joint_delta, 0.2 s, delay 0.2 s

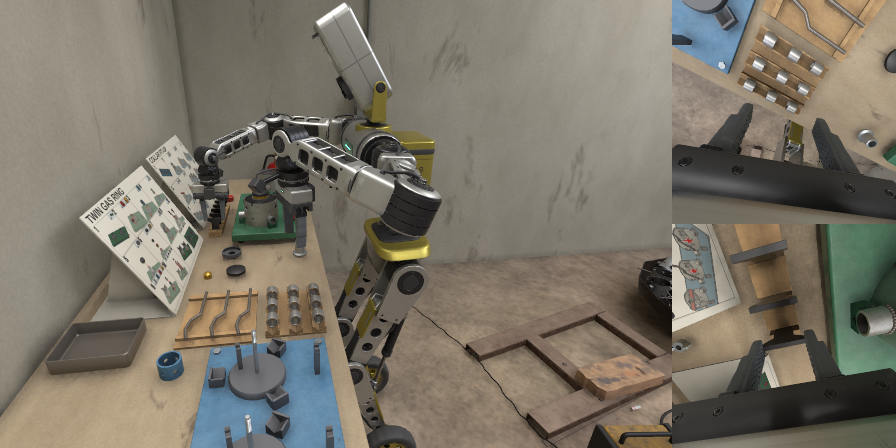R joints 93 28 -106 72 -83 77 -47, 542 -167 69, 0 0 -100, -100 0 0, 47. L joints 92 84 -72 133 -76 104 -112, 289 310 205, 0 0 -100, 28 -96 0, 71. Torso joints 429. Base. Camera 321 1098 571, -14 -91 -40, -99 15 1

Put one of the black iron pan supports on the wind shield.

R551507497515533533501490 L501500501500501501500500 B500500500
